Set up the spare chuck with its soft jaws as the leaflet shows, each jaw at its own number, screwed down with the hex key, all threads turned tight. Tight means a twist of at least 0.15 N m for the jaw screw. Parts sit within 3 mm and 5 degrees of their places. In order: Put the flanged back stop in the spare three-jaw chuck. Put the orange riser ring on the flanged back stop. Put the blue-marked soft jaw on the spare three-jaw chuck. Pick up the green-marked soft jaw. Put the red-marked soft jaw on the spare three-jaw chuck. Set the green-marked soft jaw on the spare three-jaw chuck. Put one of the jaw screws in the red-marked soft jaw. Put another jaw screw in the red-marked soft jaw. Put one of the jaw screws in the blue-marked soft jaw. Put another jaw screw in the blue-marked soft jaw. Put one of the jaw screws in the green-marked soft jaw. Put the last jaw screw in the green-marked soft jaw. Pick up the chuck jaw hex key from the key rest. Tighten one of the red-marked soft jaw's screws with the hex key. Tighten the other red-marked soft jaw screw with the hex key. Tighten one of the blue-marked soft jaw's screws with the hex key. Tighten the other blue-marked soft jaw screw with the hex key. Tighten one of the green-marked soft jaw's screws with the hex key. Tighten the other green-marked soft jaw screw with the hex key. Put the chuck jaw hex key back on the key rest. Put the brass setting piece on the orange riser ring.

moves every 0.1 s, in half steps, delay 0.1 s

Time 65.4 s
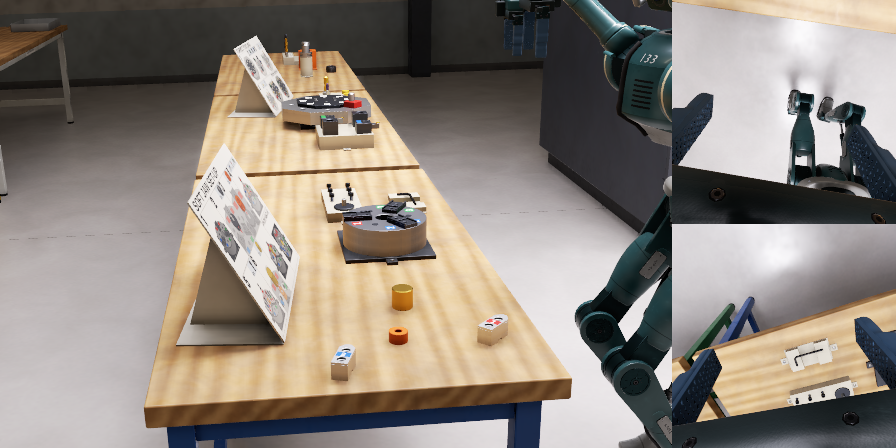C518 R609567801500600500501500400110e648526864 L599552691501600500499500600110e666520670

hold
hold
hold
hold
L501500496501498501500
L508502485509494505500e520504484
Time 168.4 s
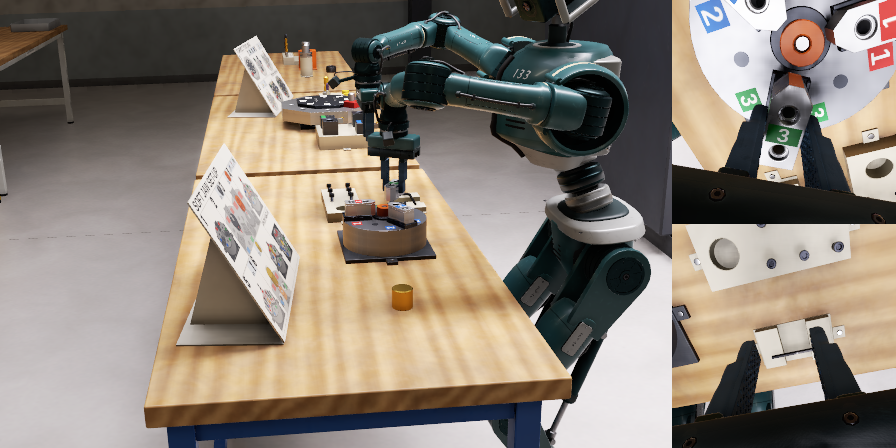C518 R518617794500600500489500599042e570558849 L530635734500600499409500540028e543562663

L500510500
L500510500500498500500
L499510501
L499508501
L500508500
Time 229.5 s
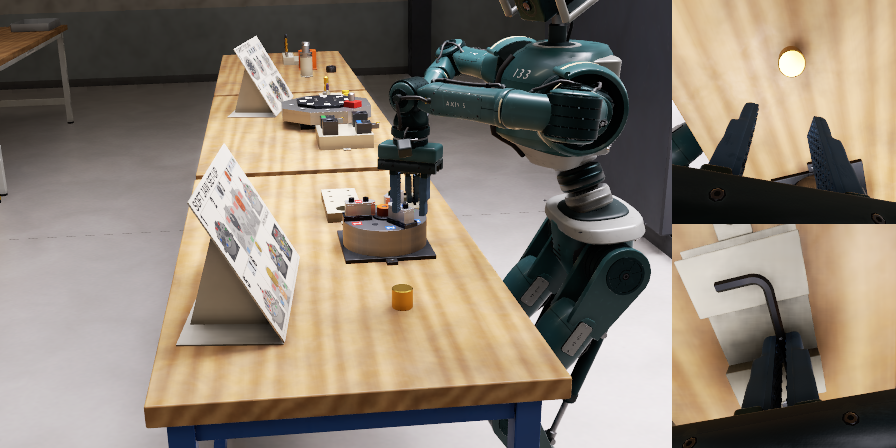C518 R545655792500600500599500513006e579577855 L530616647493600504415492553037e593564597

R476432470510458504500 L437476619523568529500
R461448454517430505500 L440476622527570527500e450490525
R452456440520418508500 L440476622532570524500
R449458437519416512500 L442472623535570521500
R449460437515416516500 L446472624537570515500
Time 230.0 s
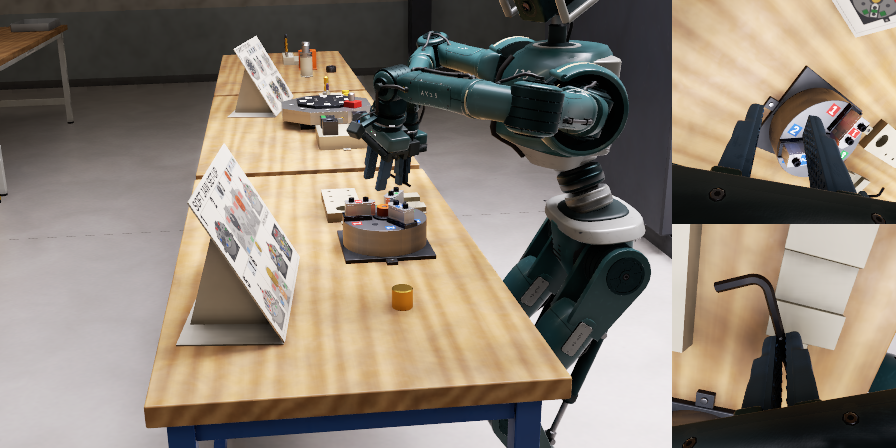C518 R534641779487598512569500573006e560569844 L514609679486591539468459585034e577563605

R449458434512416519500 L449472624539570511500
R446458432508416521500 L452472621538568505500e411530573
R447458430505416521500 L453472617540568501500e405534595
R455462437504424520500 L458476605535562497500e414534606
R461466442499434518500 L466478594531554493500
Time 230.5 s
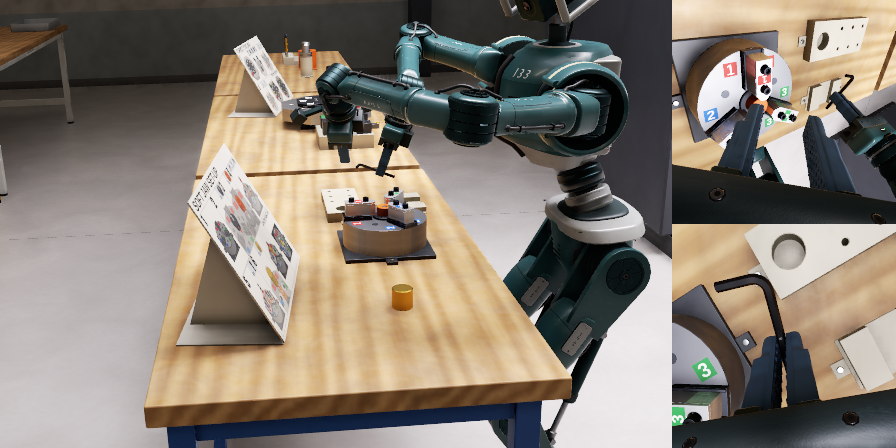C518 R522631762465594502506500600006e550562834 L502602707516574566515432572034e553571627

R462466441497434519500 L475480572524542495500
R457464434495426520500e503492503 L488492537513522498500
R456458427491418522500e507494504 L496498510
R458456421487416520500e506500505
R460456425485418516500
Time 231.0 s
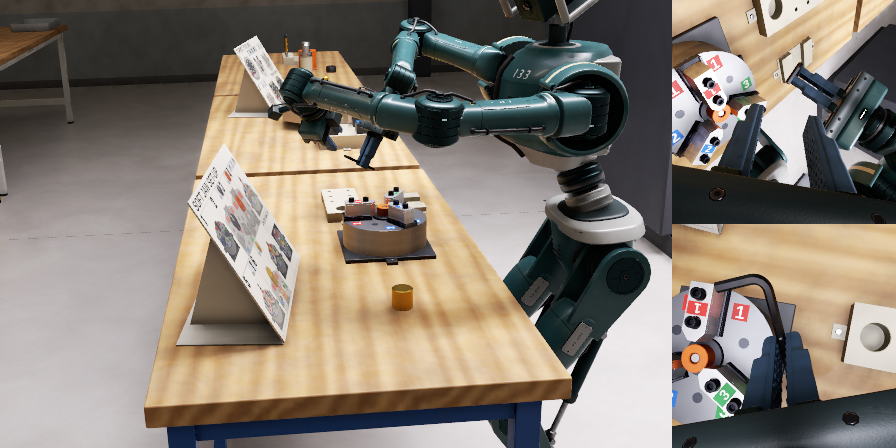C518 R510619741460584463433501574006e550560833 L499600717531565569526424560034e546574642

R464460432484424512500
R470464438482430511500
R480476460488456508500
R492492485494484503500
hold
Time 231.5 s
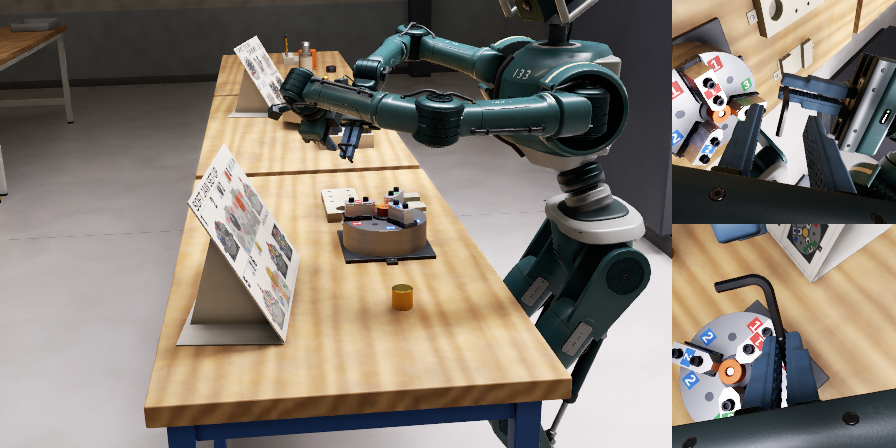C518 R504613730475577441409501540006e547563831 L499600717531565569526424560034e546574642

hold
hold
hold
L508512512501500499500
L515524525503500497492
L517528532
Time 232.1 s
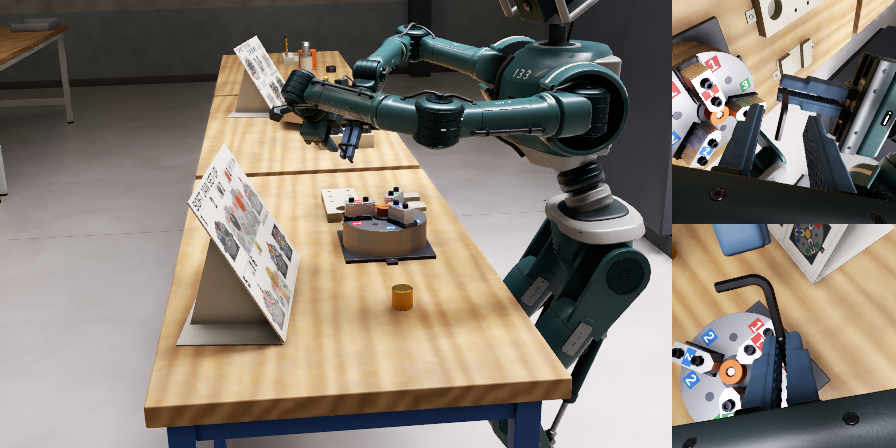C518 R504613730475577441409501541006e547563832 L501603721532564570525423559026e546576642

L514528532
L516528533
L514526529e500506503
L511520521
L506510511
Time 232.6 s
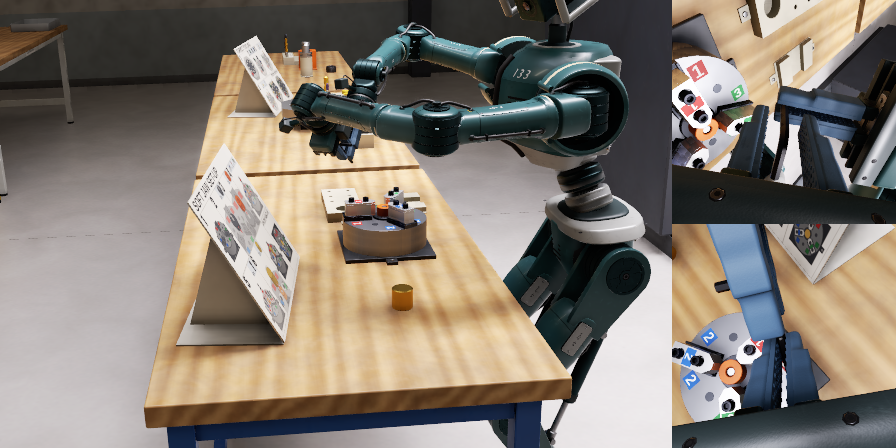C518 R504613730475577441409501541006e547563832 L504609728532564570525423559026e545579643

L502506504
hold
hold
hold
L500500500500500500474
hold
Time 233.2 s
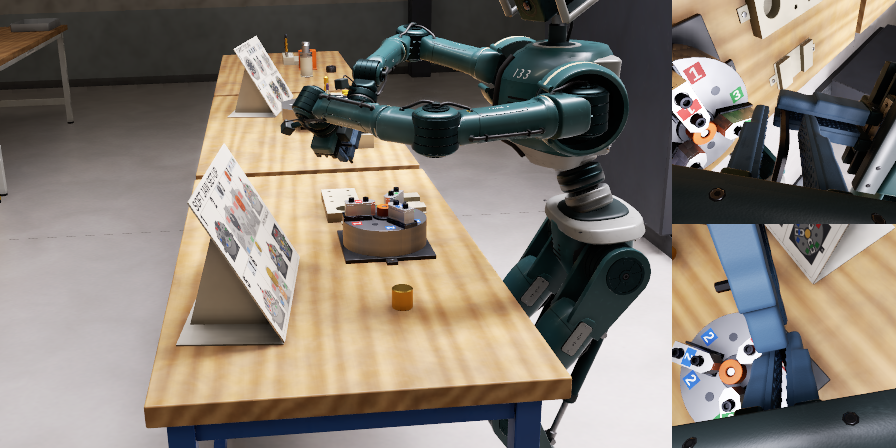C518 R504613730475577441409501541006e547563832 L504610728532564570525423559024e545579643

hold
hold
hold
hold
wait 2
R500500500500500500520
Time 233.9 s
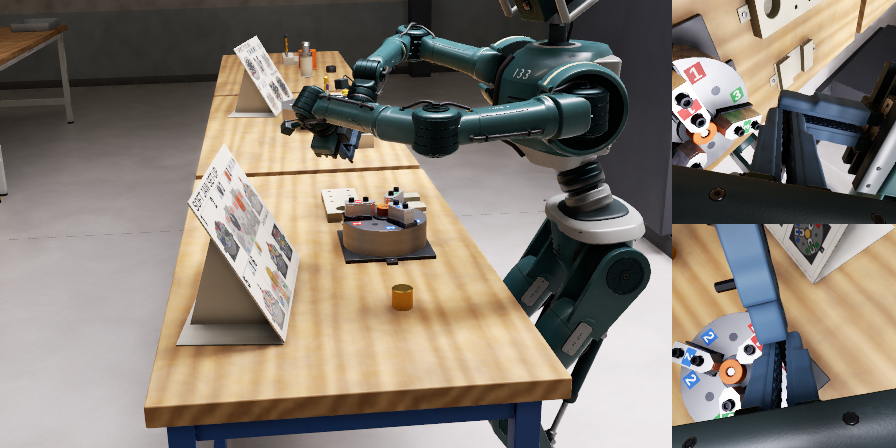C518 R504613730475577441409501541006e547563832 L504610728532564570525423559006e545579643

hold
hold
hold
hold
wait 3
R511472526 L496504496482466505500
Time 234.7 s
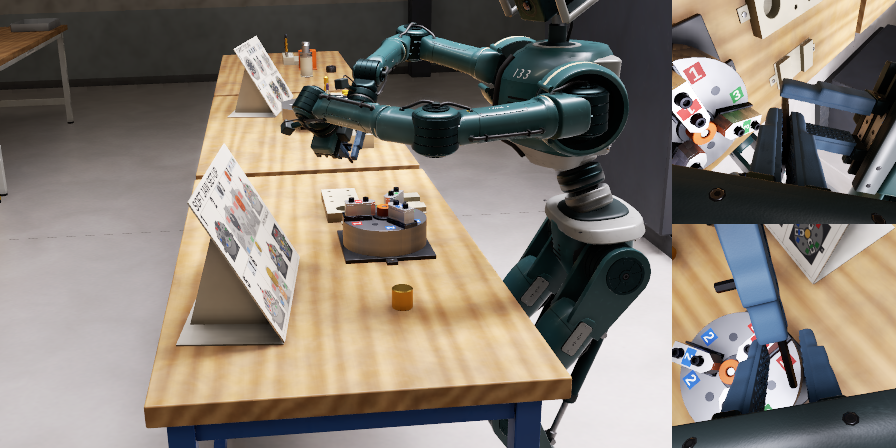C518 R505613731475577441409501540026e547563832 L504610728529566570524425561006e545579643

R521450557 L494510492461430510500
R527464587 L498508487455418508500
R525496606 L499510486456420501500e518392498
R521518617 L499512483456420492500
R522526621 L503510481455418484500
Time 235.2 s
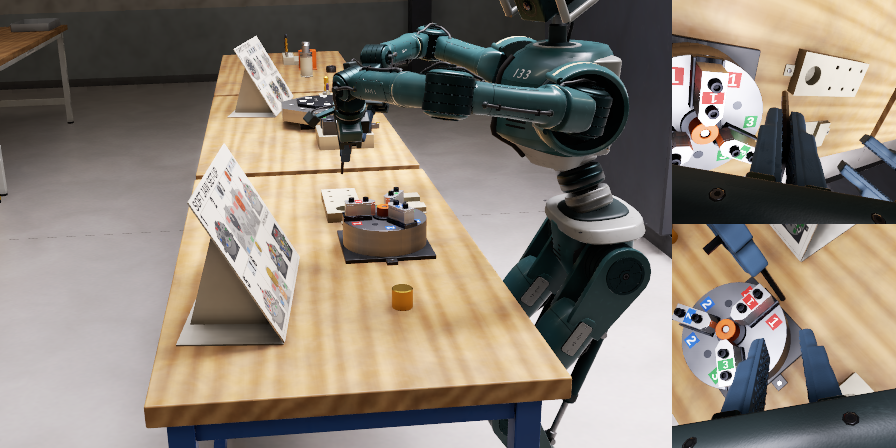C518 R510608754474577441409500541026e567568849 L503613725487589543473455585006e550556639

R522526621 L508510480458416478500
R521526619 L509508478462416473500
R521528619 L512508481467416467500e494468581
R521526611 L515506487474422466500e491486573
R513516569 L511502494485452478500
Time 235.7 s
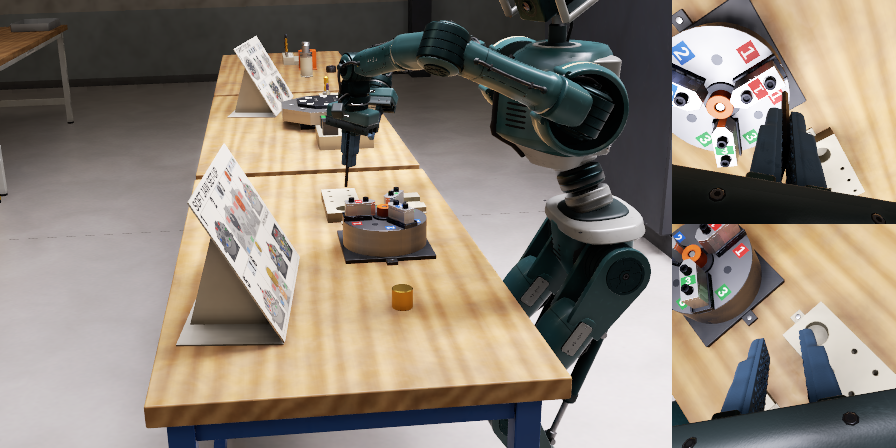C518 R516615787474577441409500541026e593577859 L506615720496600501412496547006e549544659

hold
R499502499 L500502497500498497500
R499500499501500499500
hold
hold
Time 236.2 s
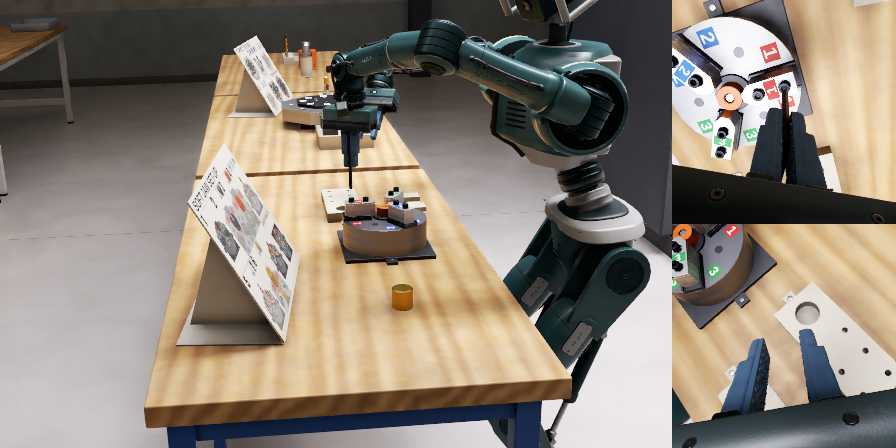C518 R516616790475577442409501541026e595577860 L506615720500600499408501540006e549544661

L502514504
L503526506
L503522506
L500512503
L500508500
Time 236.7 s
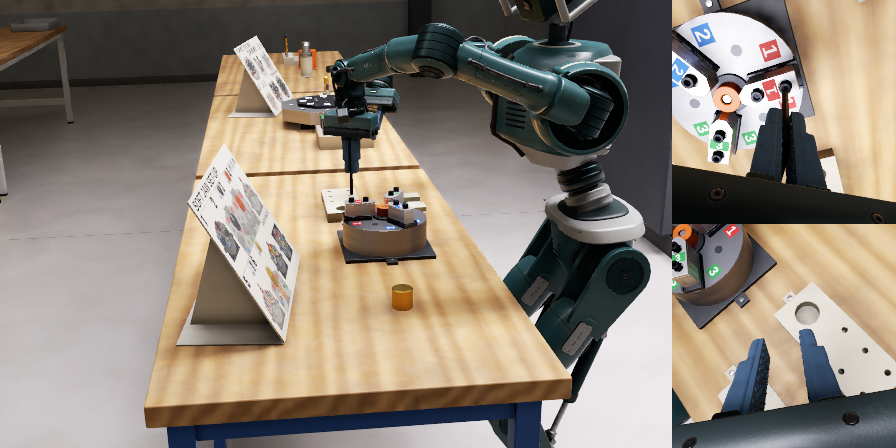C518 R516616789475577442409501541026e595577860 L507619721500600499409501540006e548546661

L499508499
L500508500
L500508500
hold
hold
L500506500500500500500
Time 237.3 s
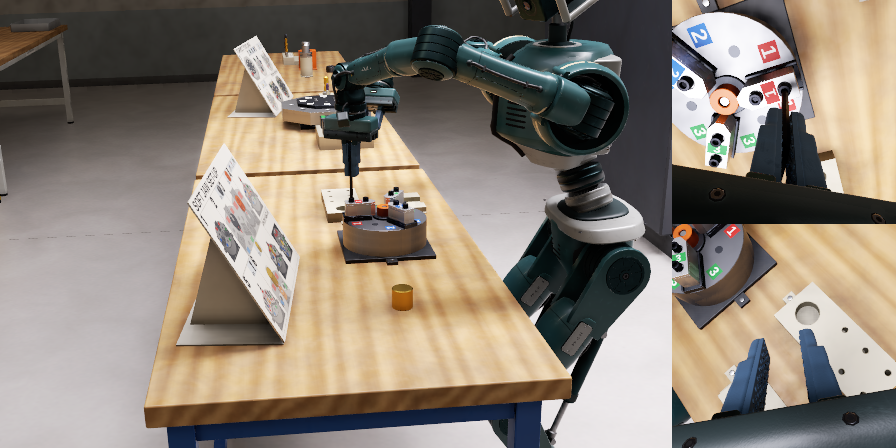C518 R516615789474577442409501541026e595577860 L507621721500600499408500540006e547547661

hold
L501504499500508500500
L501502499500548500500
L504498498500590500500e497512489
L504498498500608500500
L503498497500610500500e495518487
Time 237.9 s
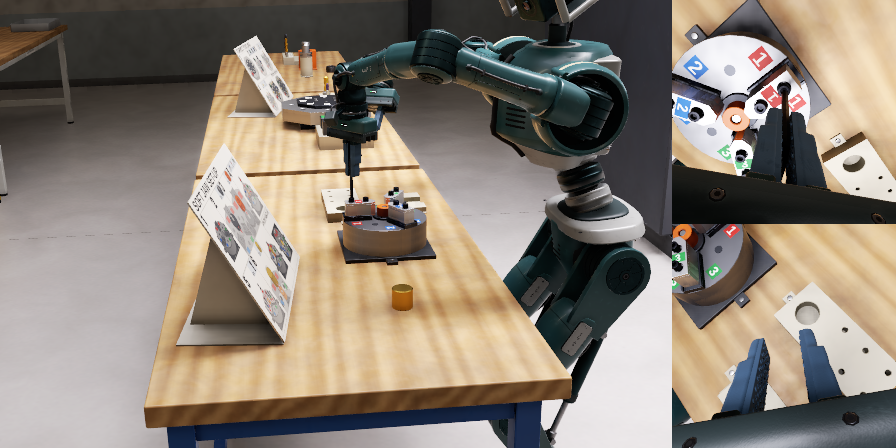C518 R516616789475577442409501541026e595577860 L507621720499600499453500588006e547549659

L501498496499612499500
L501500496499612499500e495518490
L500500494500612500500
L500500494500612500500e497516489
L498500496500612500500
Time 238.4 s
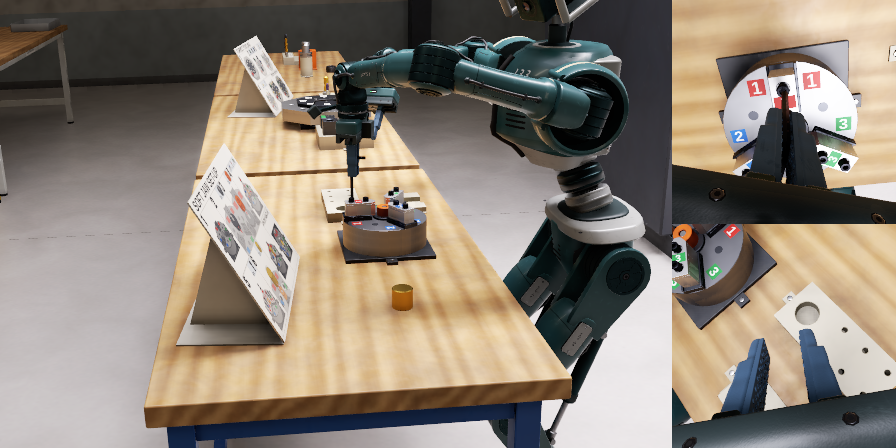C518 R516615789474577442409501541026e595577860 L507621719500600499545501589006e545554656

L497500497500610500500
L496500496500612500500e496512499
L496500499500612500500
L496500499499612501500
L496500499499612501500e496514502
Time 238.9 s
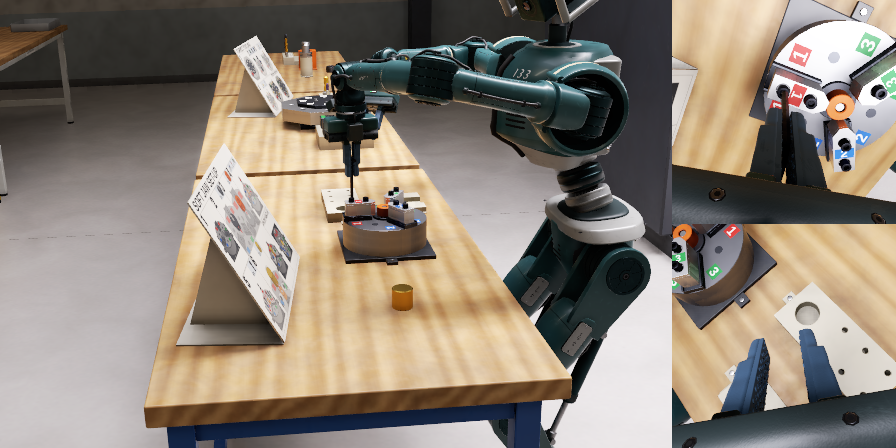C518 R516616789474577442409501541026e595577860 L507621718500600499600500505006e544559654

L494500500500612500500
L496500502500612500500
L497500503500612500500e497510503
L497500503500610500500
L496500504500610500500
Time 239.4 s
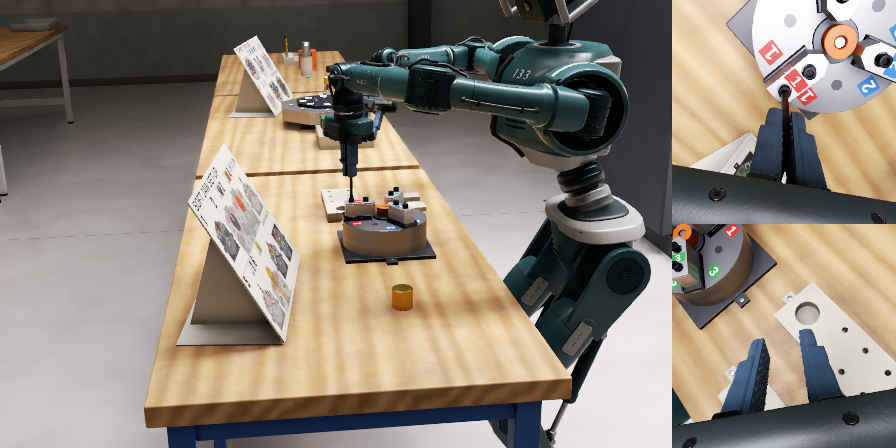C518 R516616789474577442409501541026e595577860 L506621719501600499554499416006e544563655

L497500503500612500500e497504506
L499500504499612501500
L500500506499612501500
L503500506500612500500
L502500504500606500500e499506501
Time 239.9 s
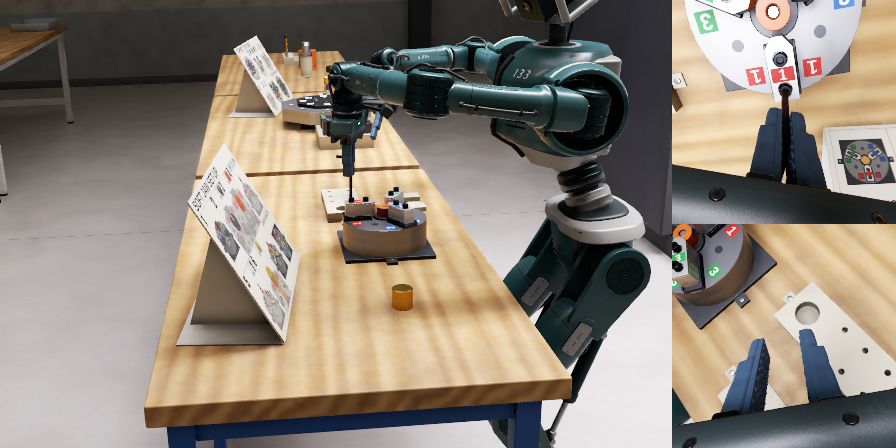C518 R516616789474577442409501541026e595577860 L505621720500600499452499412006e543566656

L501494501500566500500
L501488501
hold
hold
L500500500
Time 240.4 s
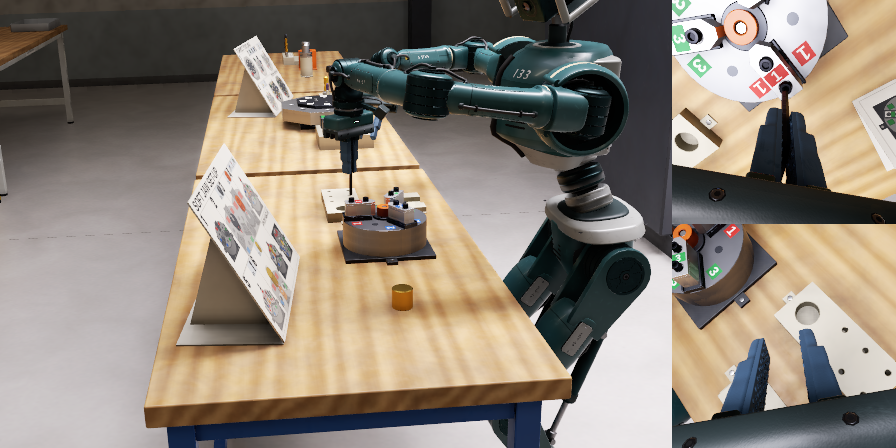C518 R516616789475577442409501541026e595577860 L505619720500600499429499429006e543565656

hold
L500498500500492500500
L499494499500452500500
L497488497500408500500e503486500
L498488496500388500500e504480498
L500488494500382500500e503482500
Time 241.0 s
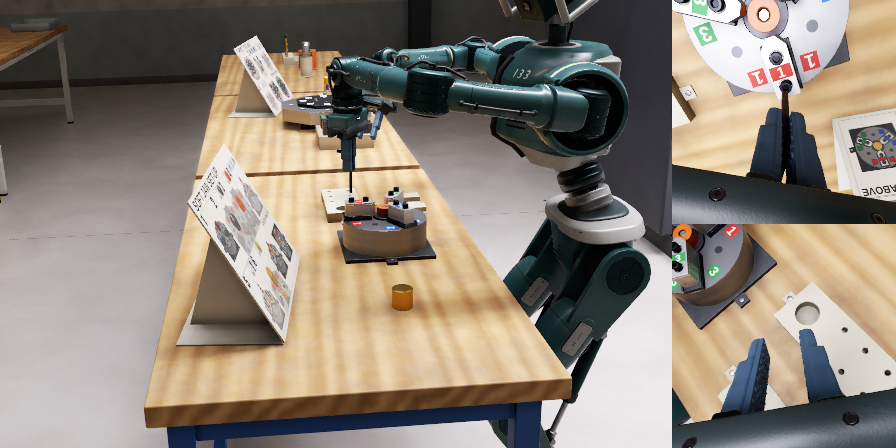C518 R516615789474577442409501541026e595577860 L505617719500600499490499400006e543563656

L501488493500382500500e504484496
L501488493500382500500e505482494
L503488497500384500500e506482497
L504490498500384500500e506482497
L504494498500384500500e506482497
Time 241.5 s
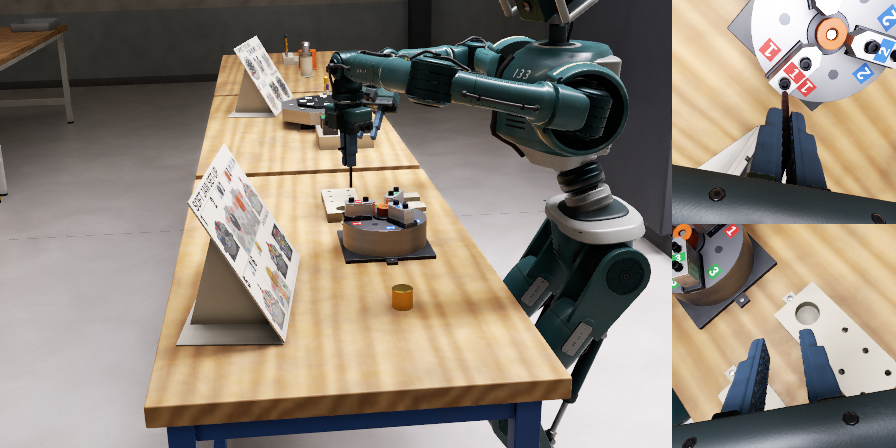C518 R516616789475577442409501541026e595577860 L506614718500600499579499438006e545558655

L503498497500384500500
L504500498500382500500e506484500
L506500500500382500500
L506498503500384500500e506482503
L504500504500384500500
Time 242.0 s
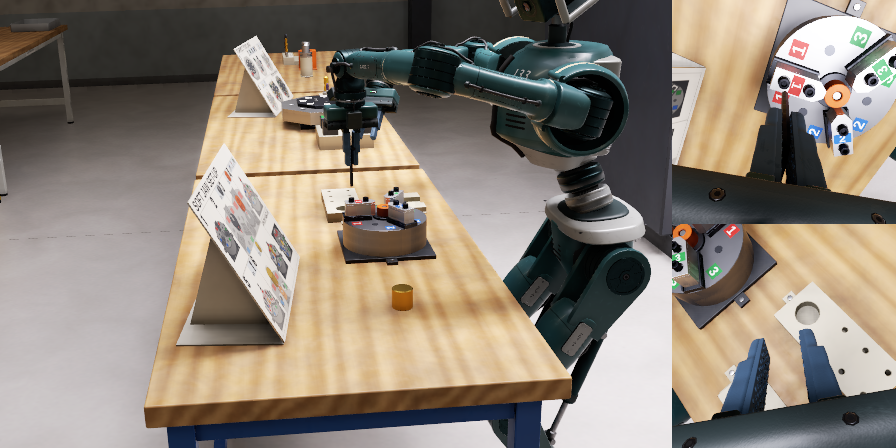C518 R516616789475577442409501541026e595577860 L507614718500600499585500552006e546553655

L504500504500382500500e506480505
L503500503500382500500
L502500504501384501500e506476511
L500500506501384501500
L500498506500382500500
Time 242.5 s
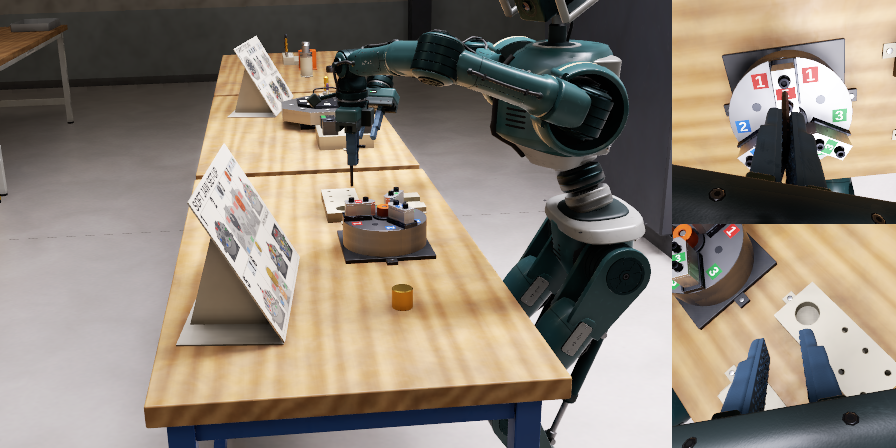C518 R516616789474577442409501541026e595577860 L508614720500600499492501600006e547548658

L499500504500382500500e508478515
L496500504500384500500
L496500504501384501500e509476517
L496500502501384501500
L496500502500392500500
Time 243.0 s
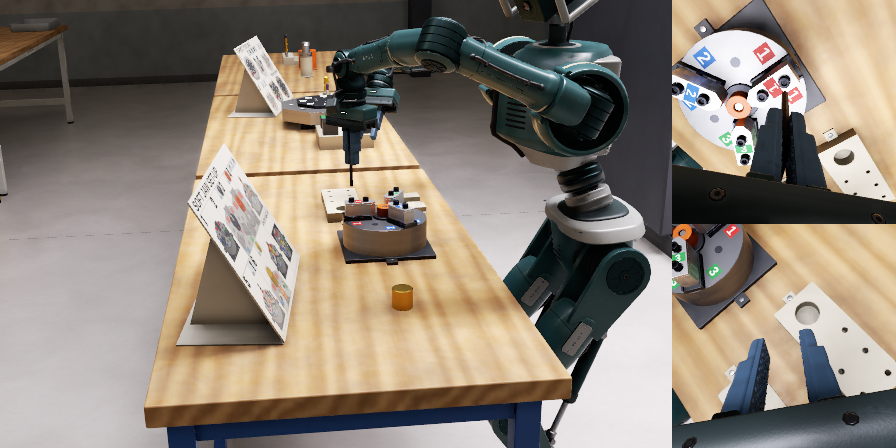C518 R516616789474577442409501541026e595577860 L507614721500600499408500538006e550542662

L497500500500432500500
L497500500500474500500
Le503492506
hold
hold
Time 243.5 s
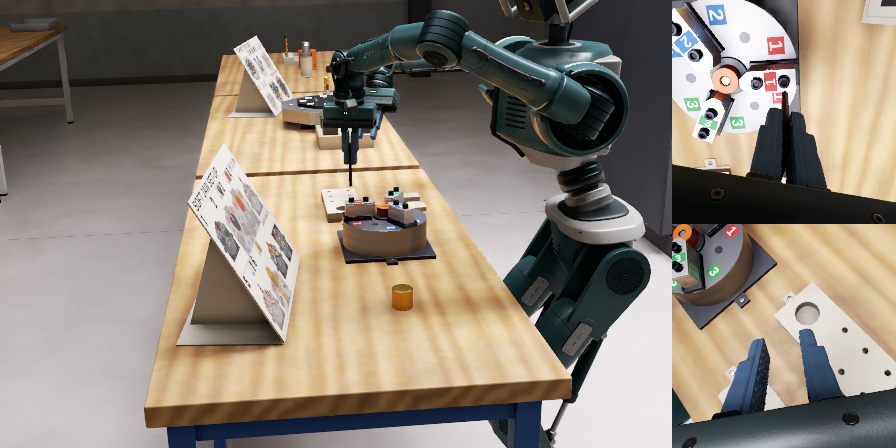C518 R516615789474577442409501541026e595577860 L506614721500600499402500518006e550540664

hold
L501518499
L503536500
L501530501500502500500
L500514500
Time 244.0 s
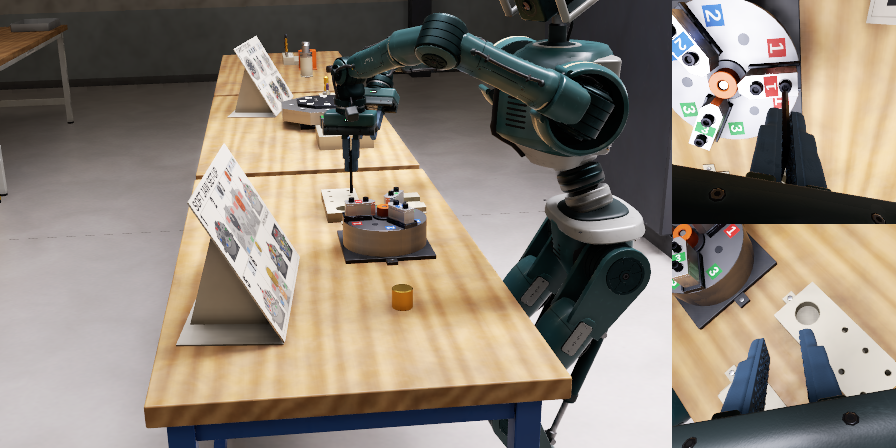C518 R516616789475577442409501541026e595577860 L507619721500600499402500519006e549542664

L500506500
L500508500
L500510500
L500508500
L500506500
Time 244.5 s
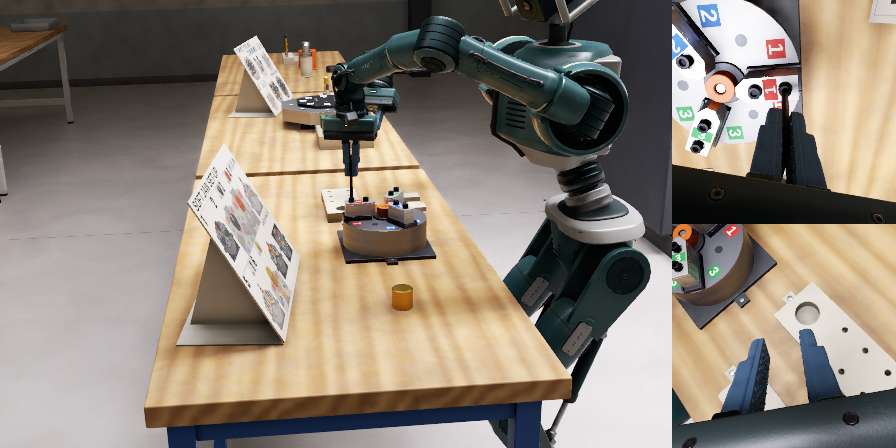C518 R516615789474577442409501541026e595577860 L507621721500600499402500519006e549543664

hold
hold
L501502499500548500500
L504500498500598500500e495516485
L504498498500614500500
L504498496499616499500
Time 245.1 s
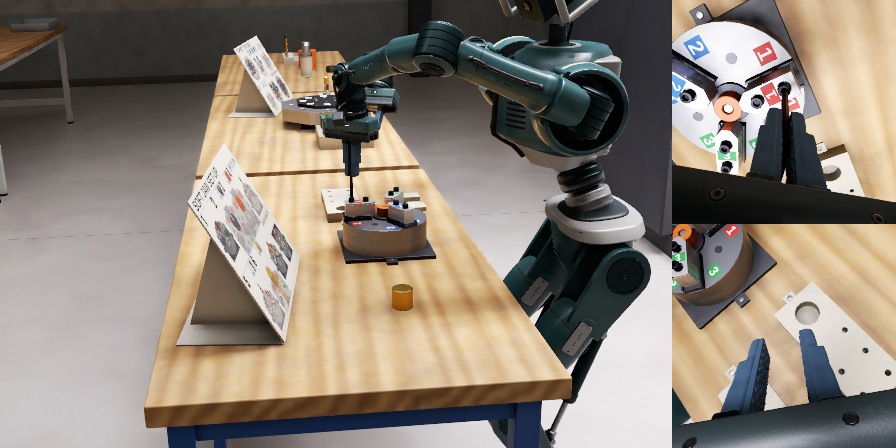C518 R516616789475577442409501541026e595577860 L507621720499600499436500577006e548546661

L503500497499616499500e492522485
L501500496500616500500
L501498496500616500500e497516486
L500500494500616500500
L498500496500616500500e495518490
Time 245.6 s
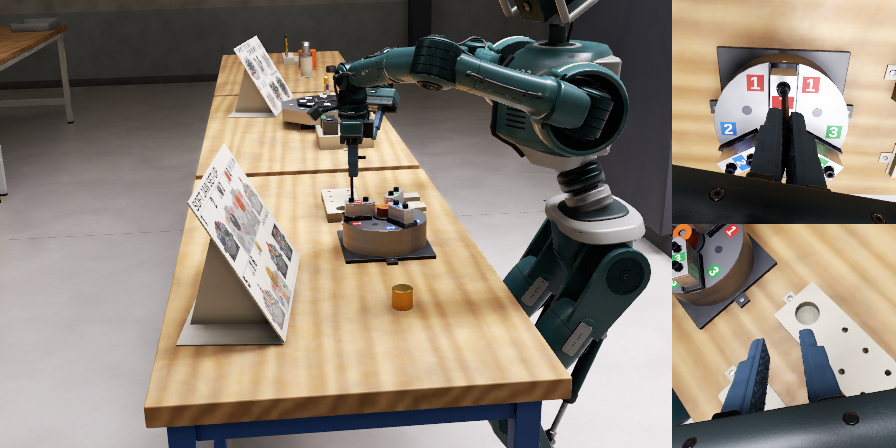C518 R516616789475577442409501541026e595577860 L508621719500600499539501592006e546552657

L498500496500616500500
L497500497499616499500
L497500497499616499500e496514499
L494500497500616500500
L496500499500616500500
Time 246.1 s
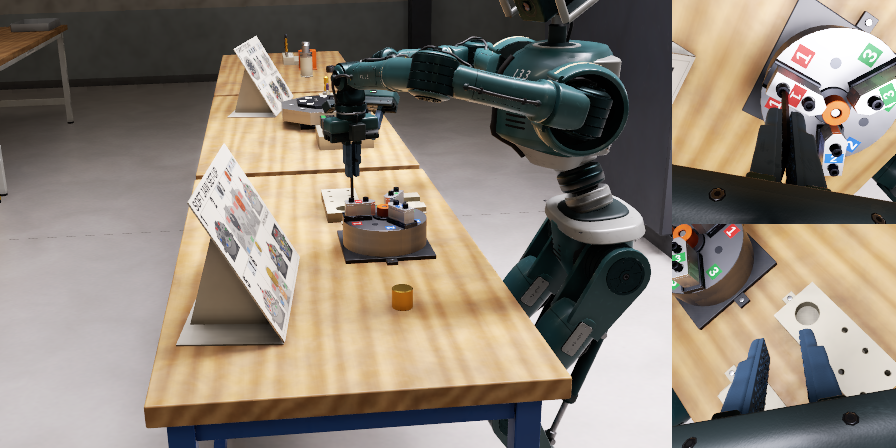C518 R516615789474577442409501541026e595577860 L507621718501600499598500518006e545557655

L494502500500616500500e497516497
L494500500500616500500
L496500502500616500500e497514500
L496500504500616500500
L496500504500616500500e499510501
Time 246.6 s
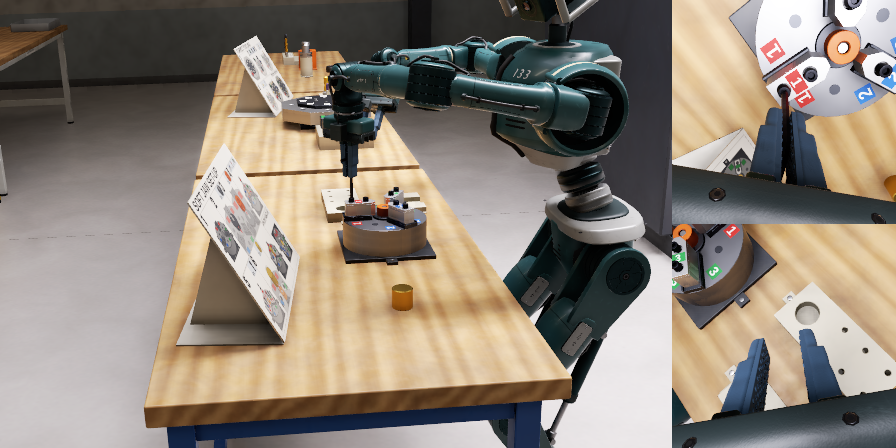C518 R516616789475577442409501541026e595577860 L506621719501600499561499420006e544562655

L499500504500616500500
L500500506500616500500e499508501
L500500506500618500500
L500500506500618500500
L502500504500608500500e499508501
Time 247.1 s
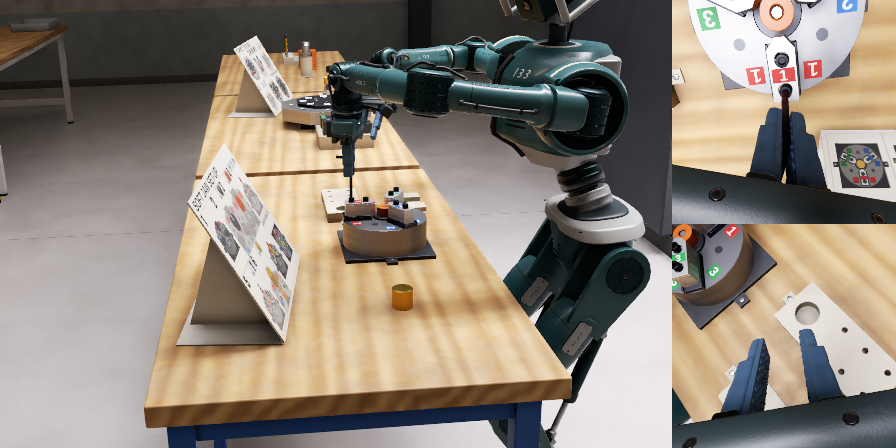C518 R516616789474577442409501541026e595577860 L505621720500600498447499415006e543565656

L500494503500568500500
L501488501
hold
L500496500
hold
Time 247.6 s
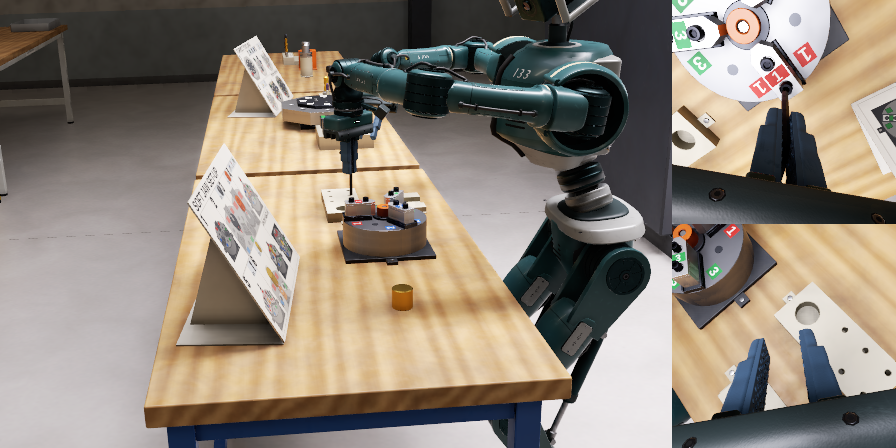C518 R516616789475577442409501541026e595577860 L505619720500600498432499427006e543564656

L500500500
L499500499500492500500
L498496496500452500500
L498490496500408500500e503484500
L498486496501388501500e504476498
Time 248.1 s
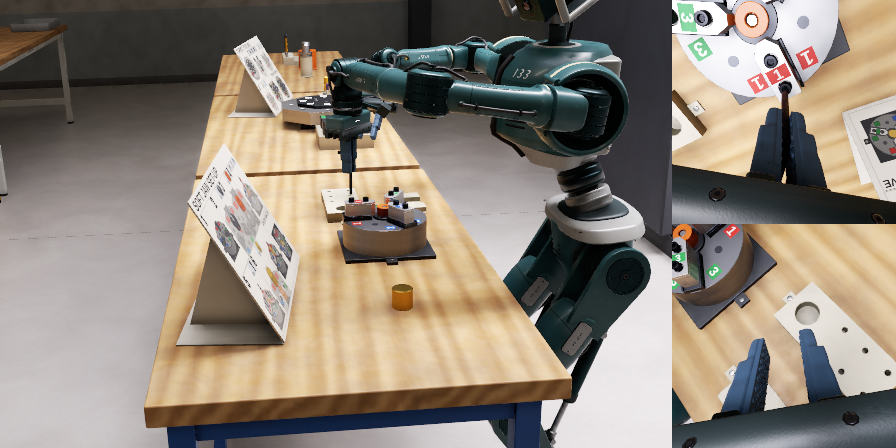C518 R516616789475577442409501541026e595577860 L505618720501600498462499408006e543563656

L500486494501382501500e504480496
L501488493500382500500e504484496
L501488496500382500500e506482497
L503490497500384500500e506480500
L506490497500384500500e506482497
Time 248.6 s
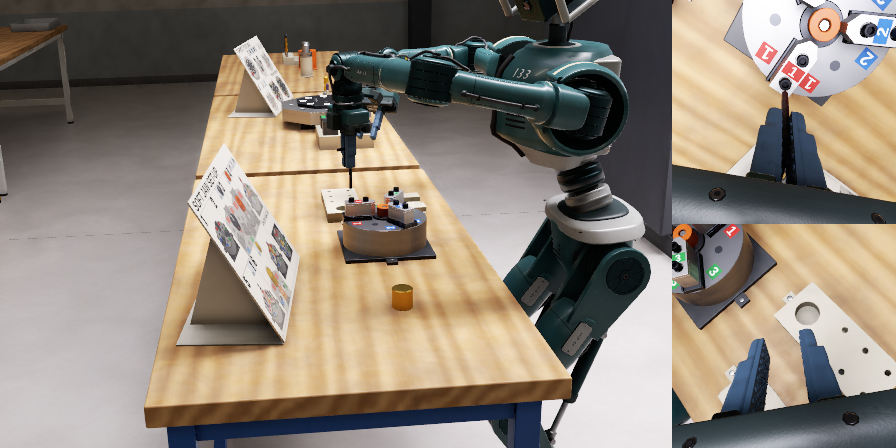C518 R516616789475577442409501541026e595577860 L506615718500600499573499432006e545558655

L506492497500382500500e506482497
L504498498500382500500e506482500
L504500498500384500500
L506500500501384499500e506480503
L506500503500384500500
